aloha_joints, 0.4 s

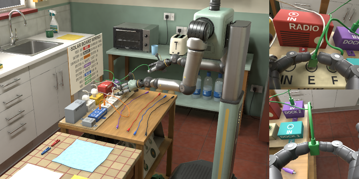R joints -18 4 -14 119 10 -40 88, 542 -153 146, 86 9 -50, 10 -99 -1, 11, tips 0 -15 129, 23 78 145, 0 13 130, -23 89 140. L joints 3 0 -29 81 29 -12 98, 654 84 79, 95 1 -31, 3 -100 6, 9, tips 0 14 130, 23 -77 145, 0 -13 131, -23 -77 146. Torso joints 852. Base. Camera -425 2004 947, 42 -83 -37, -89 -45 1
[0.049, -0.007, -0.513, 1.406, 0.500, -0.216, 1.710, 0.07, 0.000, 0.014, 0.130, 0.023, -0.077, 0.145, 0.000, -0.013, 0.131, -0.023, -0.077, 0.146, -0.313, 0.070, -0.251, 2.073, 0.181, -0.697, 1.535, 0.08, 0.000, -0.015, 0.129, 0.023, 0.078, 0.145, 0.000, 0.013, 0.130, -0.023, 0.089, 0.140, 0.852, 0.000, 0.000, 0.000]

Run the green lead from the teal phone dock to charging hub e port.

[0.043, -0.008, -0.506, 1.370, 0.487, -0.197, 1.738, 0.00, 0.000, -0.001, 0.120, 0.023, -0.077, 0.145, 0.000, 0.009, 0.117, -0.023, -0.077, 0.146, -0.309, 0.068, -0.251, 2.072, 0.182, -0.701, 1.534, 0.00, 0.000, -0.009, 0.126, 0.023, 0.078, 0.145, 0.000, 0.003, 0.125, -0.023, 0.088, 0.140, 0.851, 0.000, 0.000, 0.000]
